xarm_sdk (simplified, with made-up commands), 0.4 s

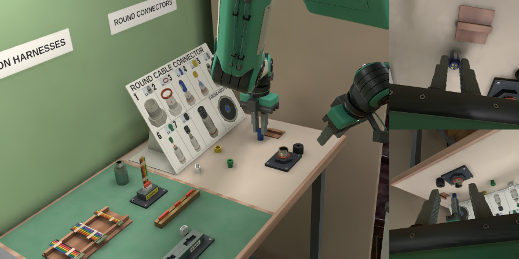R 210 -58 955, 56 0 -83, 0 100 0, 45. L 526 -89 838, 0 0 -100, -94 -33 0, 18. Base. Camera -498 709 1528, 78 -43 -46, -52 -85 -9
right.set_servo_cartesian([209.8, -57.9, 954.8, -179.8, 34.3, -179.9])
right.set_gripper_position(345)
left.set_servo_cartesian([525.5, -89.1, 838.4, 179.7, -0.1, -70.7])
left.set_gripper_position(143)
base.move(0.0, 0.0, 0.0)

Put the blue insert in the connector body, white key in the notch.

left.set_servo_cartesian([525.5, -89.3, 858.0, 179.7, 0.1, -78.5])
left.set_gripper_position(121)
base.move(0.1, 0.1, 0.0)
